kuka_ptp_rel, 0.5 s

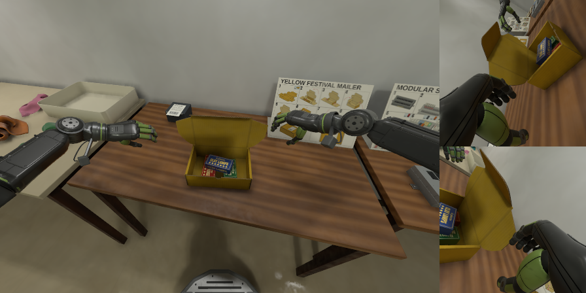R joints 85 67 -90 101 105 -28 -23, 552 -229 197, 29 24 -93, 64 67 38, 58, tips 14 10 124, 21 83 126, 4 83 126, -13 84 122, -27 86 109. L joints 57 59 -57 74 133 -57 -99, 570 291 145, 45 -31 -83, -7 92 -38, 57, tips 15 -11 125, 21 -83 125, 4 -84 125, -13 -84 122, -26 -83 111. Torso joints 396. Base. Head 0 45. Camera 104 0 587, 71 0 -71, 0 -100 0

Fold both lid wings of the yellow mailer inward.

R: PTP_REL {A1 -16.46, A2 -13.80, A3 22.36, A4 -29.03, A5 22.21, A6 -24.49, A7 -57.85}
L: PTP_REL {A1 6.23, A2 -13.02, A3 0.37, A4 -20.70, A5 -1.01, A6 -13.29, A7 -13.36}
L: GRIP(57.3)
SET_torso({t1 1.0})
